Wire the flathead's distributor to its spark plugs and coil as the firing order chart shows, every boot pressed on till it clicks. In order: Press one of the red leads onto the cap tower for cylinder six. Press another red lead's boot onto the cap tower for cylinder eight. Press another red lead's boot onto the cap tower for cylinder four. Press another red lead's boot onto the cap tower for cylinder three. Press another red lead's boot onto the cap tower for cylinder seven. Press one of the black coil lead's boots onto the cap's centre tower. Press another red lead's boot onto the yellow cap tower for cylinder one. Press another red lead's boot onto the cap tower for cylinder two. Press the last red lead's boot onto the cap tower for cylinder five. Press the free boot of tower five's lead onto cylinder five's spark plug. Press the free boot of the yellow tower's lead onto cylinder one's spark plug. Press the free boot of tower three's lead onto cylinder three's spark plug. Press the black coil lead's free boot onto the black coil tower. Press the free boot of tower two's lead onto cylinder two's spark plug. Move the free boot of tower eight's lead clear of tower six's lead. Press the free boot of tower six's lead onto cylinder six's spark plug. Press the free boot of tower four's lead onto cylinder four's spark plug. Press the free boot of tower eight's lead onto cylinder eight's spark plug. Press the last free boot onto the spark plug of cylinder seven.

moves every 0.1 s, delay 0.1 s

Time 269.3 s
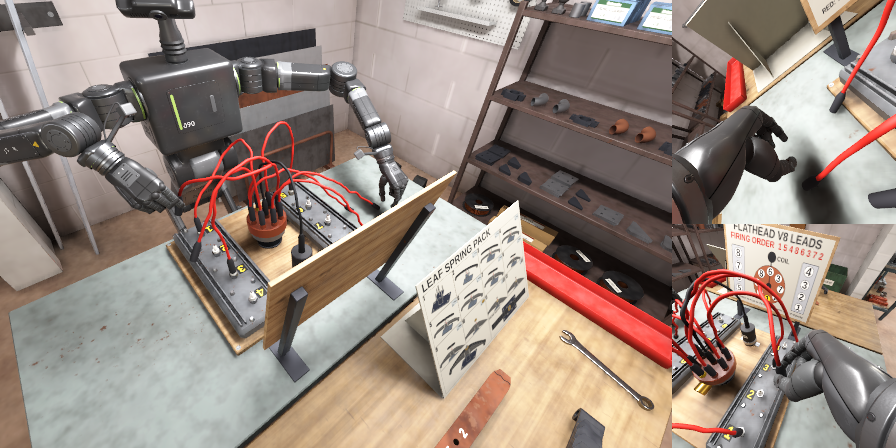C543 R413628397535585539573501431002t516536623i516560624m507545563r490543556l478542551e300601402 L553673459495600496436500577016t515476624i515432625m507457571r490459562l479460556e512606550

R511553512508496490500 L492505460495504506500m500500502
R512549511507497491500e502510499 L481510464495504505500m500500502r500500502l500500502
R511543510506498492500 L478510468496504504500r500500502
R509534508505498494500 L480510476497503503500
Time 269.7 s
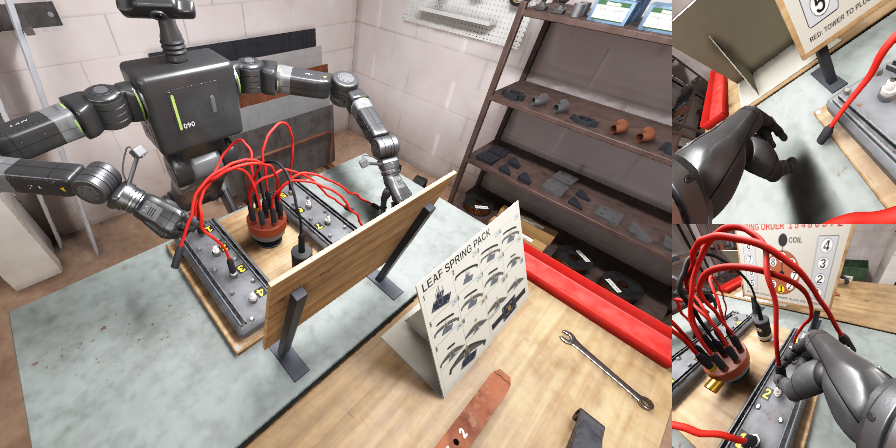C543 R418648402543575549576499435002t516535623i516560624m507545563r490543556l478542551e301606402 L548676443487599490441500581017t515476624i515431625m507457574r490459565l478460559e512610538

R507527507503499496500 L485509484r500500501
R504514504 L491505493l501501501
R502505503500500499500 L495501498
L498500501
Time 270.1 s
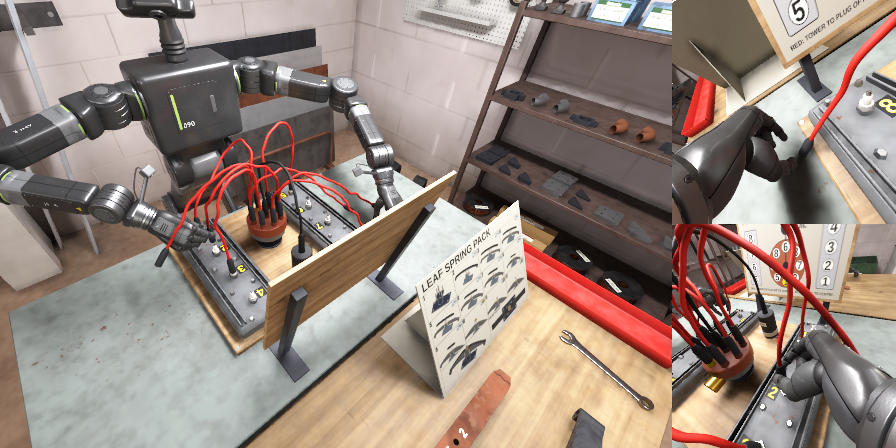C543 R421656404545572552577498436002t516536623i516560624m507545563r490543556l478542551e303609401 L543679438485598489442500581017t515476624i515431625m507457574r490459566l479461560e511612535

R500500501
hold
hold
hold
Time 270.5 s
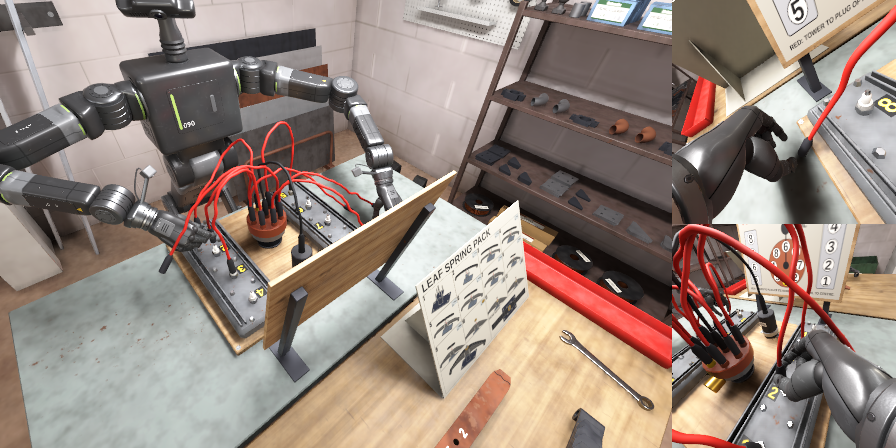C543 R421656404545572552577498436002t516535623i516560624m507545563r490543556l478542551e303609401 L543679438485598489442500581017t515476624i515431625m507457574r490459566l479461560e511612535

R499498501
hold
hold
hold
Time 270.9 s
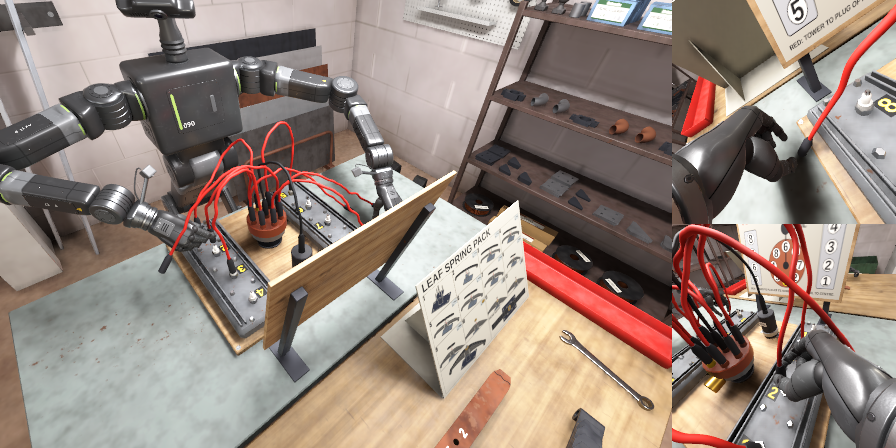C543 R421656404545572552577498436002t516535623i516560624m507545563r490543556l478542551e303609401 L543679438485598489442500581017t515476624i515431625m507457574r490459566l479461560e511612535

hold
hold
hold
hold
